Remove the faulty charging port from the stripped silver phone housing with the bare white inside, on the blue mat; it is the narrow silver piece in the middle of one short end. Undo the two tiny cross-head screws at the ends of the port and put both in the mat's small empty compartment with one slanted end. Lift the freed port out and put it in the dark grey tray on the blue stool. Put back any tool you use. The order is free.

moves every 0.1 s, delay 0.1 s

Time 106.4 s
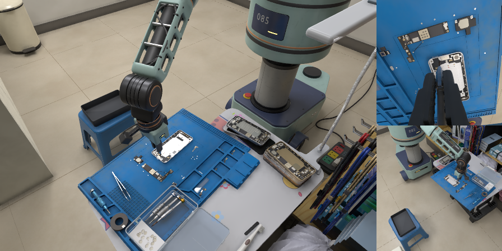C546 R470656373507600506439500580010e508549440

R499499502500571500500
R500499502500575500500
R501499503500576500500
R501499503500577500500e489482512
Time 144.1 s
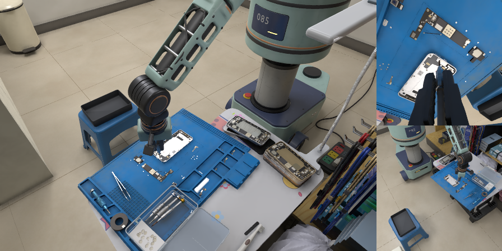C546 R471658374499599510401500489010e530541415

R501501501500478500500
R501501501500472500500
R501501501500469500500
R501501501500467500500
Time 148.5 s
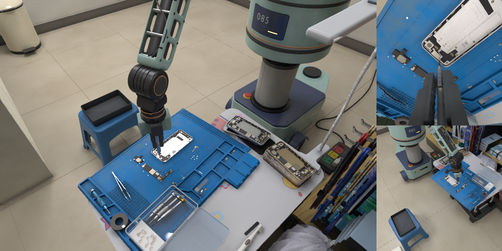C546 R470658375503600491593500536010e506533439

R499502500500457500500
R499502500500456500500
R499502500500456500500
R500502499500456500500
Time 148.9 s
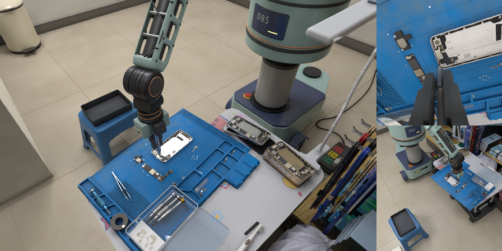C546 R470658375507600494564500577010e505538441

R500502499500459500500
R500502500500470500500
R500502500500482500500
hold
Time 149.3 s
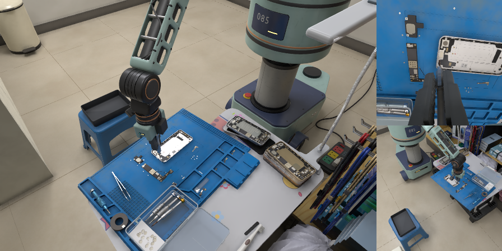C546 R470658375509600496538500593010e506541441

hold
hold
hold
R501502500500485500500
R501502499500470500500
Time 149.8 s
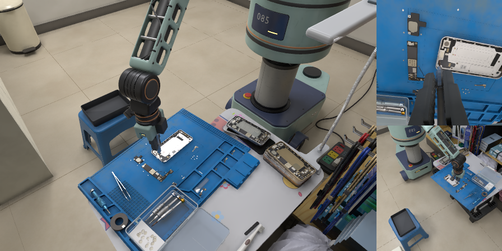C546 R470658375509599496536500593010e506541441

R501502499501458500500
R501502499501453500500
R501502499500451500500
R501502499500450500500
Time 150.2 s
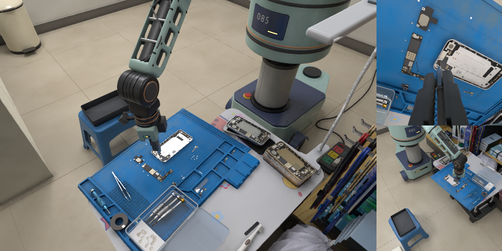C546 R470658375510600501490500600010e508545439

R501502499500449500500
R501502499500452500500
R501498499500464500500e501505499
R501495500500478500500
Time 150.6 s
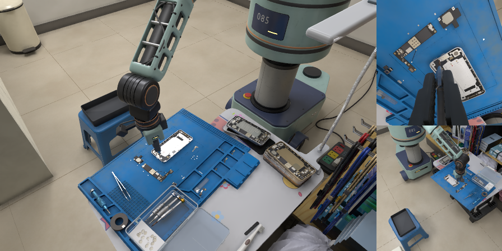C546 R470658374508600505444500583010e509547437

hold
R500495500500500500500
R500497500500522500500
R499498501500545500500
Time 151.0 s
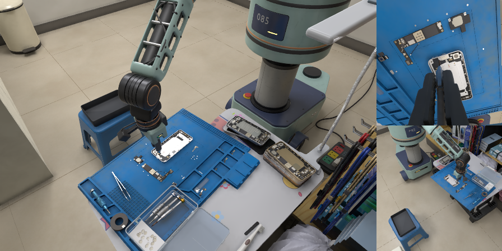C546 R470656374508600506439500579010e508547438

R499499502500564500500
R500499502500573500500
R500499502500576500500
R500499502500578500500
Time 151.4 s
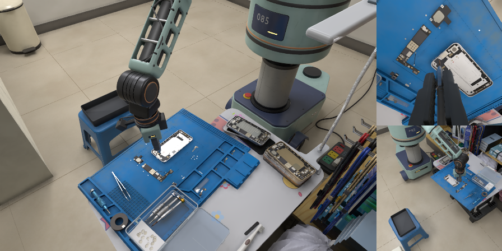C546 R470656375509600500506500600010e506543440

R501499503499578500500
R501499502499579500500
R502499502500579500500
R502499502500579499500
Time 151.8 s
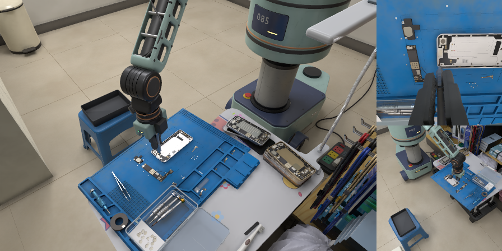C546 R470656375506600493570501571010e505535440

R502499501500579500500
R502499501500579500500
R502499500500579500500
R502499500500579500500
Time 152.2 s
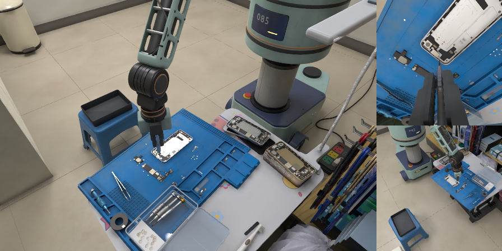C546 R471656375500600490600500497010e509528434

R502499499500578500500
R502499498500578501500
R501499498500579501500
R501499498500579501500
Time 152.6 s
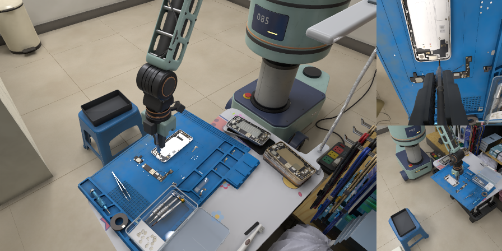C546 R472657375492600495558500418010e518525424

R500498497500579501500
R500499497500578500500
R500499497500578500500e521516484
R499500498500579501500
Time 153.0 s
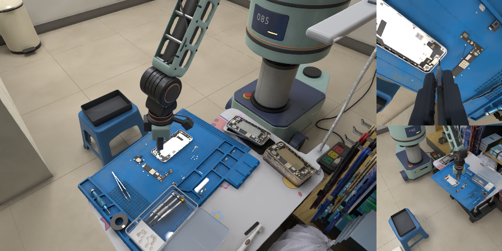C546 R471656375491600502489501401010e526529417

R499499498500579501500
R499500498500579501500
R498499498499578501500
R499500499499578500500
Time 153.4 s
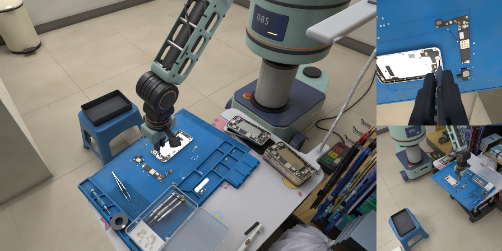C546 R471656374494599508420500440010e530535414

R498499499499578500500
R498500500500575500500
R499499500500556500500
R500500500500534500500
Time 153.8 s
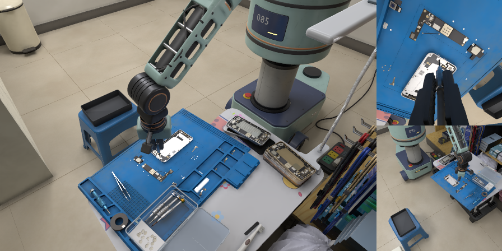C546 R470656374501600510401500516010e530541415

R500499500
hold
hold
hold
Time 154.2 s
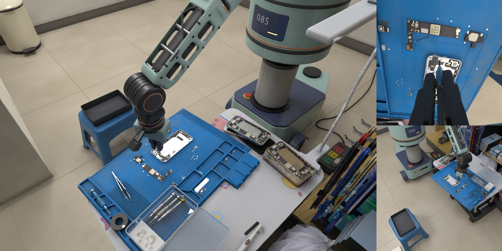C546 R470656374503600509407500536010e529542415

R500501500500493500500
R500502500500487500500
R501503500500482500500
R501503500500480500500
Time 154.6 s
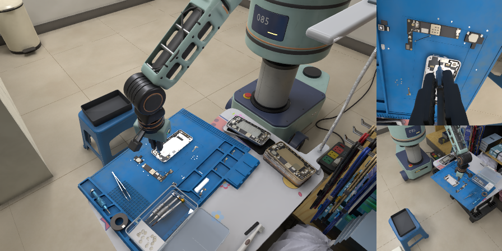C546 R470657374503600509404500529010e529542415

R501503500500480500500
R501502500500480500500
R501502500500479500500
R501502501500477500500
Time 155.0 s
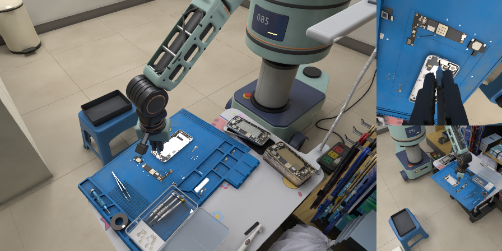C546 R470658374501600510400500506010e530542415

R501502501500472500500
R501502501500467500500
R502502501500462500500
R502502501500460500500
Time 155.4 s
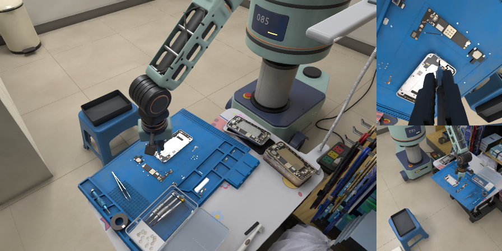C546 R471658374497600509403500474010e530539414

R502502501500459500500
R501502501500459500500
R501502501500459500500
R501502501500458500500
